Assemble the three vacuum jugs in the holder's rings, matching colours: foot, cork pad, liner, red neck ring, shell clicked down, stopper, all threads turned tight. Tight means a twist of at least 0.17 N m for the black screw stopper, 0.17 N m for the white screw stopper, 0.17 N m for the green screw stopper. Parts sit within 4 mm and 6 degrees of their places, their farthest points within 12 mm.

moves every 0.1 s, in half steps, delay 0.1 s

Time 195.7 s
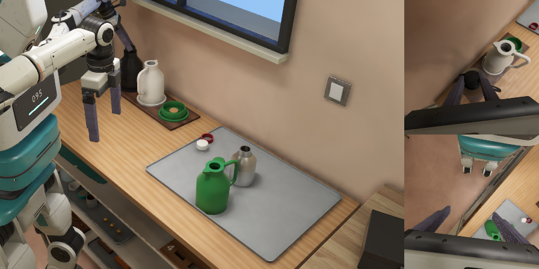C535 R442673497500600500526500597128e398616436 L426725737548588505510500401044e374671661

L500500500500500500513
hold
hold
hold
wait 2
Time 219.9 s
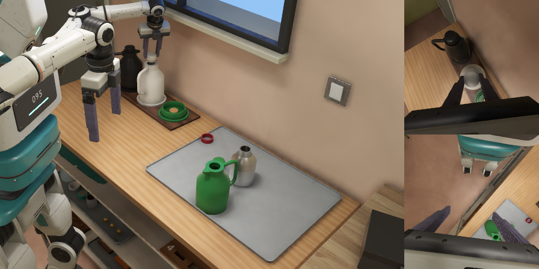C535 R442673497500600500526500597128e398616437 L453719705488594530593500538044e390664661

L500522500
L500522500
L500520500
L500514500500504500500
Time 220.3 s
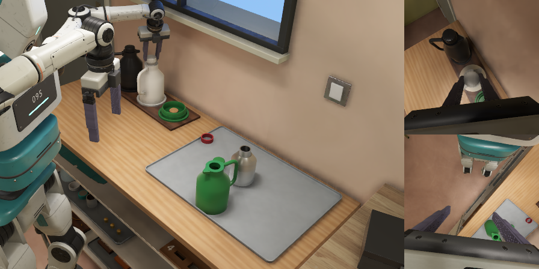C535 R442673497500600500526500597128e398616437 L453723706488594531593500538044e390663661

L501508498500522500500
L500506500500544500500
L502506501498568499500e445492500
L502506501498584499500
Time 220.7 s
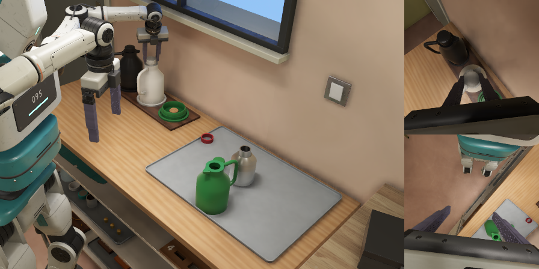C535 R442673497500600501526499597128e398616437 L453725706493594533598500522044e386662661

L503508499500590500500
L503508499500592500500e443500493
L503508499499594502500e452506492
L503508499499594502500e460510493
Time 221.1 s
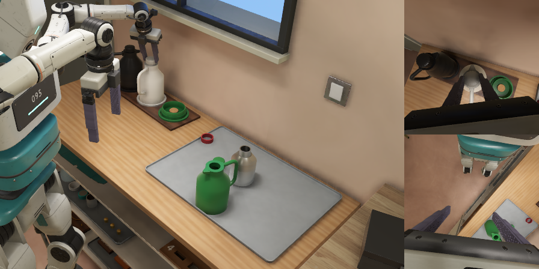C535 R442673497500600501526499597128e398616437 L453725706514594531591500459044e373661661

L501508498497594501500e477520499
L501508498499594502500e493524502
L501508498499594502500
L501508498499594502500
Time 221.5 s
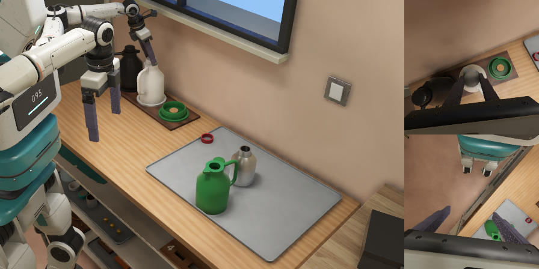C535 R442673497500600500526499597128e398616437 L453725706529594517551500414044e367664660

L501508498499592502500
L499508497499592502500e560516510
L499508497499594502500e578516507
L499508497501592503500
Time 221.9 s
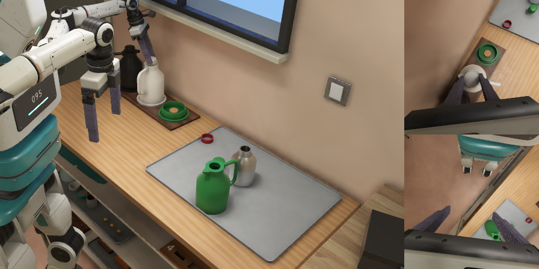C535 R442673497500600501526499597128e398616437 L453725705534594495485500401044e375667661

L500506500501576503500
L500506500501556503500
L500506500502532501500
hold
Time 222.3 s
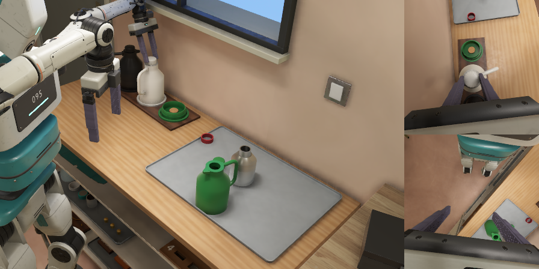C535 R442673497500600501526499597128e398616437 L453725705524594476429500430044e394668661

L500506500
hold
hold
L499504502499502502513
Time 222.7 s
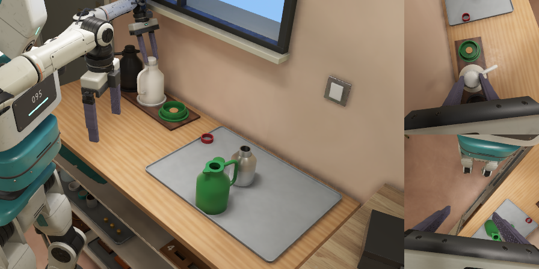C535 R442673497500600500526500597128e398616437 L453725705523594475425501433044e395668661

L499502502499498502500
L501502503501480503500
L499502502502460501500
L500500500500438500500
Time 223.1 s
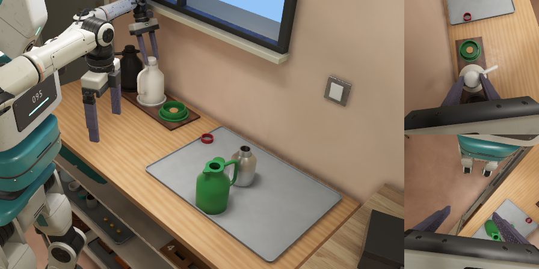C535 R442673497500600500526500597128e398616437 L453725705523594477429500429057e393668661

L500498500498420499500e413502500
L502498501498414499500
L502500501501414498500
L500500500500414500500
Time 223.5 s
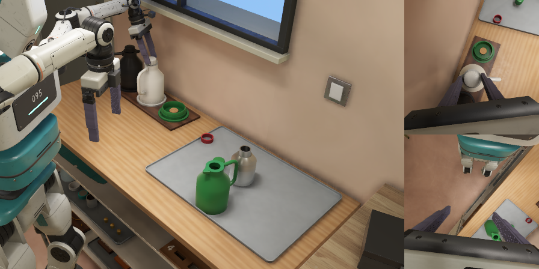C535 R442673497500600500526500597128e398616437 L453725706532594492476500403057e376667661

L500498500498412499500e467484493
L501500503499412497500
L499500502500412500500
L497498501500414500500e512486502
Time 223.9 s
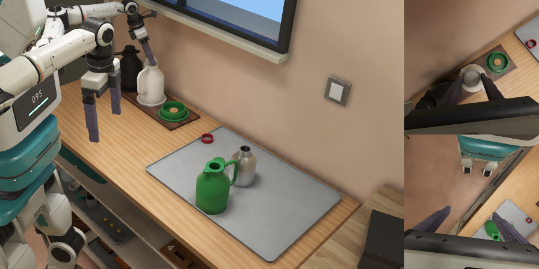C535 R442673497500600500526500597128e398616437 L453725706531594514540500408057e368664660

L499500502500414500500
L499500502501412498500
L498502499500412500500
L498500499498412499500
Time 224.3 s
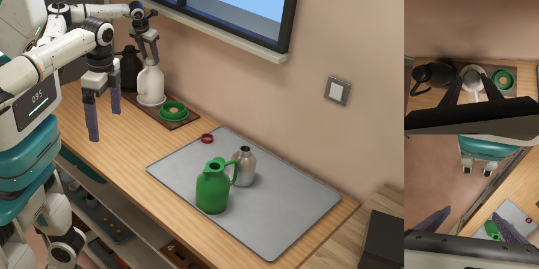C535 R442673497500600500526500597128e398616437 L453725706516594529587500451057e372660660

L498500499500412500500e561510506
L497500501500412500500
L500500500500414500500
L498500499502414501500
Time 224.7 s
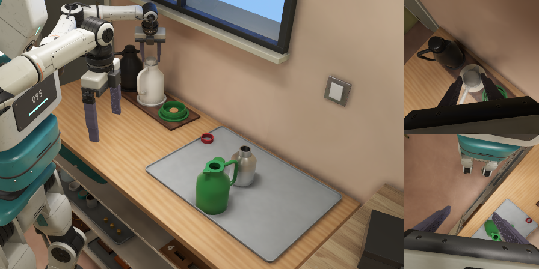C535 R442673497500600500526500597128e398616437 L453725706498594533600500507057e385662661

L498500499502416501500
L498500499500430500500
L499500497500448500481
L501500498502472501500
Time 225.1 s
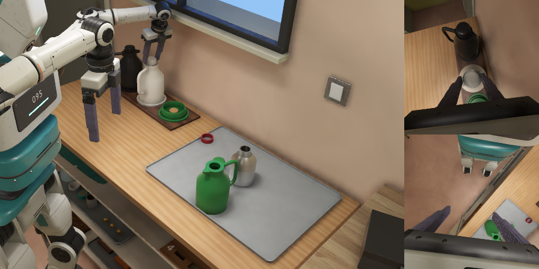C535 R442673497500600500526500597128e398616437 L452725706477594524573501568057e399666660

L500500500
hold
L499500502500504500490
L499500502500520500490
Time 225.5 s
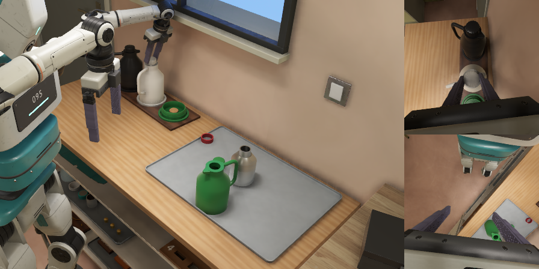C535 R442673497500600500526500597128e398616437 L452725706474594521564500577045e402667659

L499500502502540501490
L499500502503562499500e441486512
L501500503501578498500
L501500503500586500500
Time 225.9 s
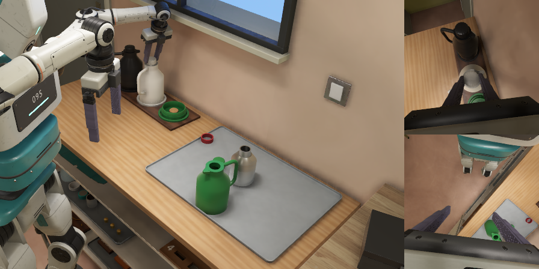C535 R442673497500600500526500597128e398616437 L452725706481594527583500556044e395665660

L502500501500586500500
L502500501500586500500
L502500501500586500500
L502500501498586499500
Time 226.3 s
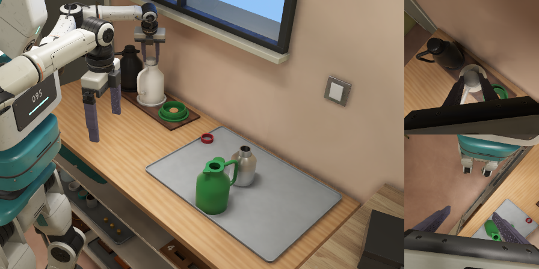C535 R442673497500600500526500597128e398616437 L453725706499594533600500503044e380661661

L502500501498588499500e449504493
L503500499500588500500
L503500499500586500500
L503500499498586499500e485520499
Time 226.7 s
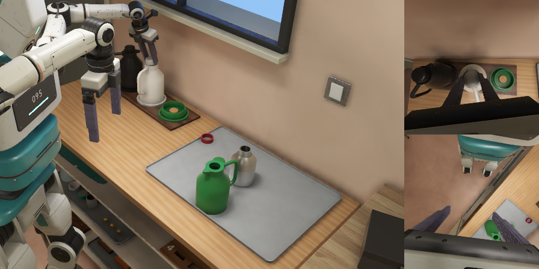C535 R442673497500600500526500597128e398616437 L453725706521594526576500435044e369661660

L501500498498588499500
L501500498500588500500
L501500498500586500500
L501500498500586500500e544518508
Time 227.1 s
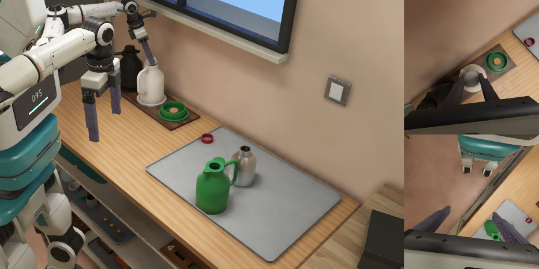C535 R442673497500600500526500597128e398616436 L453725706533594507521500402044e368664660

L501500496500588500500
L501500496500588500500
L501500498500584500500
L501500498500572500500
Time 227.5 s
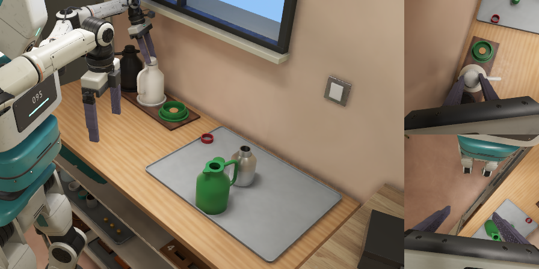C535 R442673497500600500526500597128e398616437 L453725706530594486458500409044e380667662

L501500498500554500500
L499500497500530500500
hold
hold
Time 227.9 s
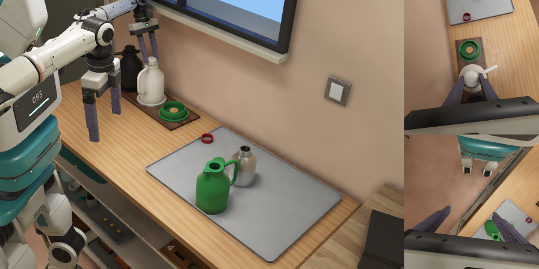C535 R442673497500600500526500597128e398616437 L453725705523594475425500434044e395668660

hold
L500498500499500502513
hold
hold
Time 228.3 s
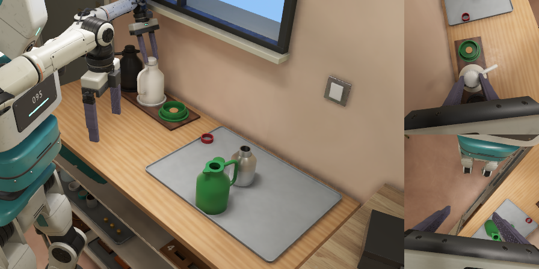C535 R442673497500600500526500597128e398616437 L453725705522594475425500434044e396668660

hold
L498500499
hold
L500502500500496500500
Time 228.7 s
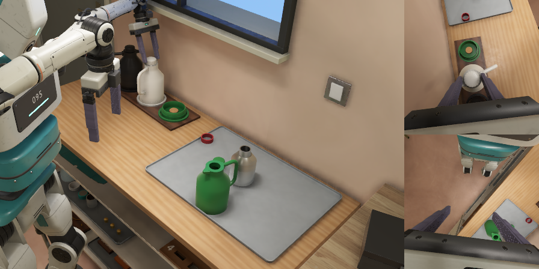C535 R442673497500600500526500597128e398616437 L453725705522594475425500434057e396668660

L500500500500480500500
L499498502500460500500
L500500500500438500500e418502506
L502500501500420500500
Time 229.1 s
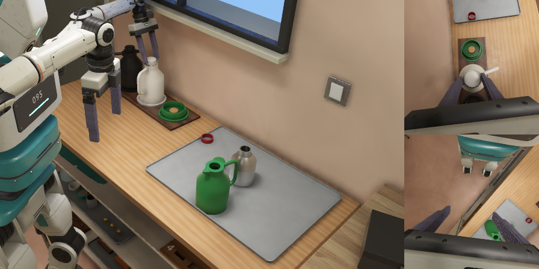C535 R442673497500600500526500597128e398616437 L453725705524594477432500427057e390667661

L502500501501414498500
L499500502500414500500
L500500500498414499500e454488493
L500500500498412499500
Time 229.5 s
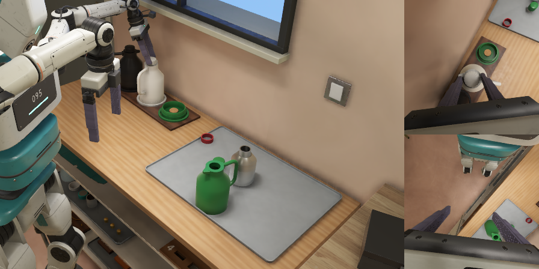C535 R442673497500600500526500597128e398616437 L453725706533594498492501400057e372666661

L499498502500412500500
L499498502501412498500e494482498
L499500502501412498500
L499502502498412499500
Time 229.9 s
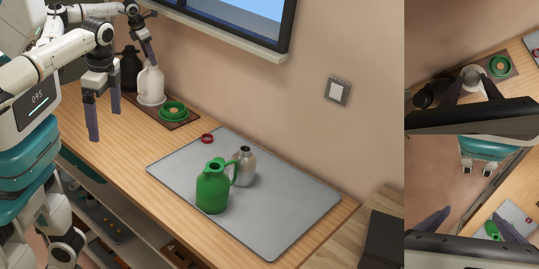C535 R442673497500600500526500597128e398616437 L453725706529594516547501412057e368662660

L499502502498414499500
L498500499500414500500
L498498499500412500500e553504505
L498500499500412500500
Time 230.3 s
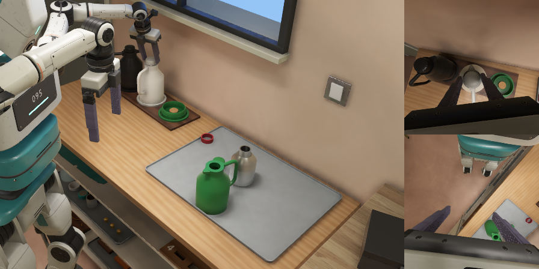C535 R442673497500600500526500597128e398616437 L453725706511594531594500466057e375658661

L498500499500412500500
L497500501500412500500
L497500501500414500500
L499500497502416501500
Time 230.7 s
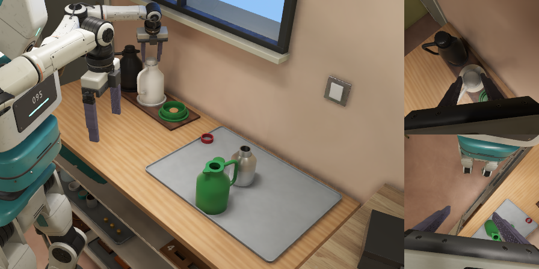C535 R442673497500600500526500597128e398617437 L453725706490594531595500531057e389662661

L499500497502430501500
L499502497502448501481
L500500500500472500500
hold
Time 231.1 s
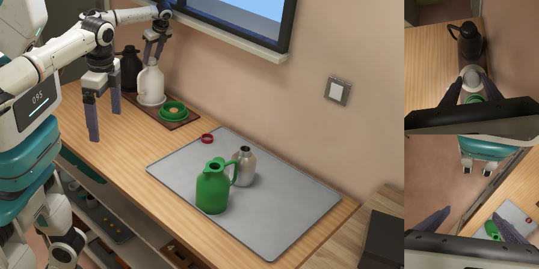C535 R442673497500600500526500597128e398617437 L452725706475594522567500575057e401667659

hold
L500500500
hold
L500500500502504501490
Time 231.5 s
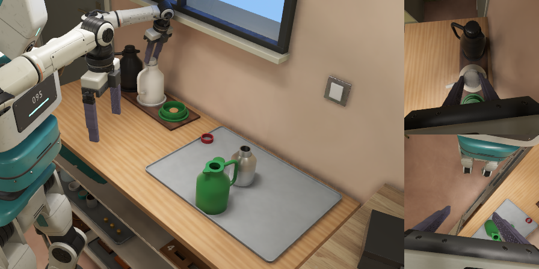C535 R442673497500600500526500597128e398617437 L452725706474594521564500577045e403668659

L500500500502520501490
L499500502500540500490
L501500504500562500500e444480509
L501500503500578500500
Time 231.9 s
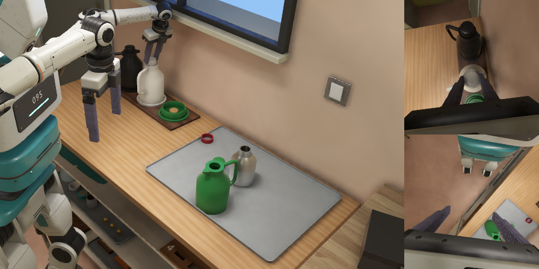C535 R442673497500600500526500597128e398617437 L452725706478594525575500566044e398665660

L501500503501584498500
L502500501501586498500
L502500501500586500500e434482497
L502500501500586500500
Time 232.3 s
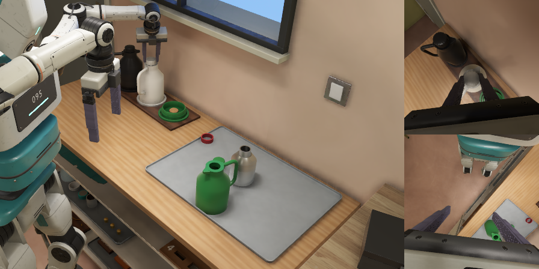C535 R442673497500600500526500597128e398616437 L453725706496594533599500511044e384660661

L502500501500586500500e443496493
L502500501500586500500
L502500501500588500500
L503500499500588500500e471520499
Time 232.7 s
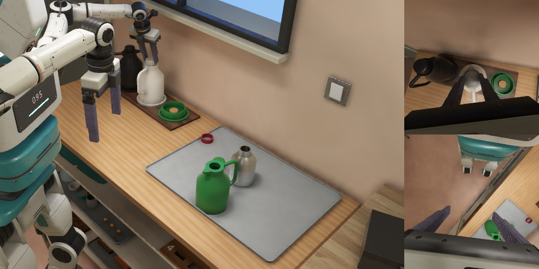C535 R442673497500600500526500597128e398617437 L453725706517594529586500449044e372659660

L503500499500586500500
L503500499500586500500
L501500498500588500500
L501500498500588500500e527526507
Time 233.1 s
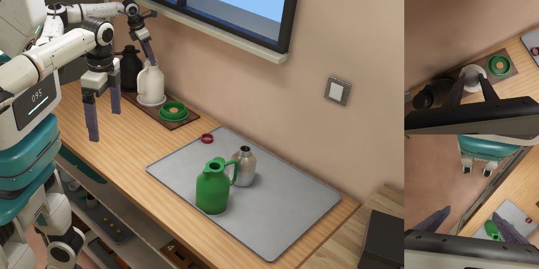C535 R442673497500600500526500597128e398616437 L453725706530594515544500410044e368662660

L501500498500588500500
L501500498500588500500
L501500498500586500500
L501500498500584500500
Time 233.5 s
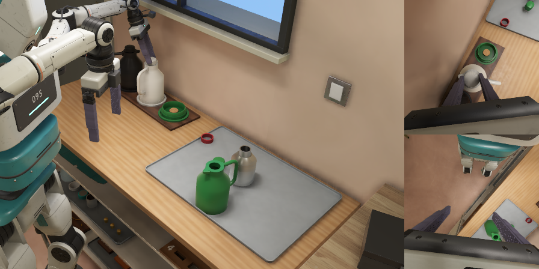C535 R442673497500600500526500597128e398616437 L453725706532594491472500404044e376666661

L501500498502572501500
L499500497502554501500
L498500499500528500500
hold
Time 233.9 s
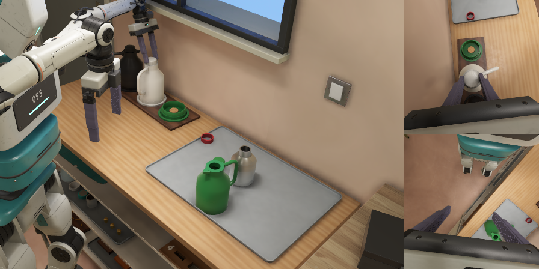C535 R442673497500600500526500597128e398616437 L453725705523594476428500431044e394667661

L500500500500502500500
hold
hold
L500500500500500500513
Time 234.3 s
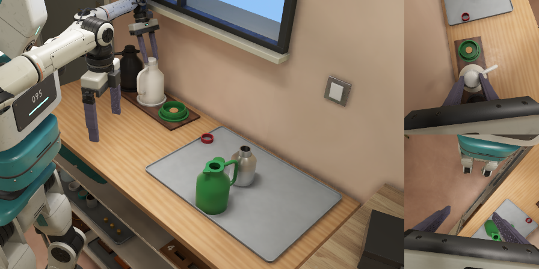C535 R442673497500600500526500597128e398616437 L453725705522594475425500434044e396667660

L500498500
hold
hold
L500500500500496500500
L499500502500478500500
